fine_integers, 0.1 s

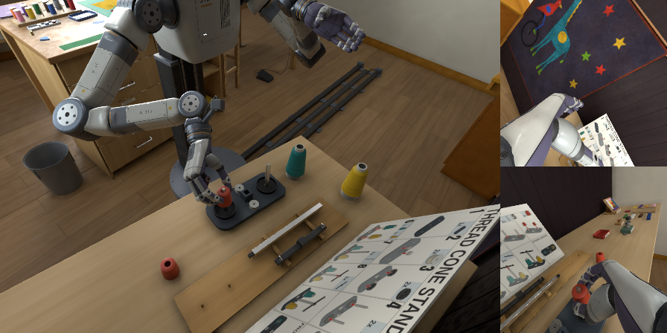R 532 -391 82, 73 10 -68, 14 -99 0, 26, tips 16 25 124, 24 66 125, 6 67 125, -10 43 56, -22 42 51. L 544 23 348, 62 -78 -2, -76 -61 22, 96, tips 15 12 123, 21 -106 124, 4 -106 125, -13 -107 122, -28 -104 102. Base. Camera 837 -660 601, -44 53 -73, 76 65 2
53240,-39120,8217,-28253,-1954,-12329,2594,1556,2538,12412,2369,6565,12496,616,6698,12482,-1014,4255,5615,-2186,4152,5124,54407,2288,34816,17283,-6072,15173,9600,1503,1196,12309,2112,-10564,12424,399,-10618,12530,-1257,-10691,12154,-2816,-10436,10223,0,0,0

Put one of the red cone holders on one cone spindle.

53249,-39133,5868,-28248,-1942,-12344,1110,1713,4325,11963,2234,5631,12228,589,5812,12178,-1060,4207,5660,-2132,4108,5159,54393,2282,34832,17279,-6073,15177,9600,1502,1196,12309,2111,-10563,12425,399,-10616,12531,-1257,-10692,12153,-2816,-10435,10223,1,-3,-1
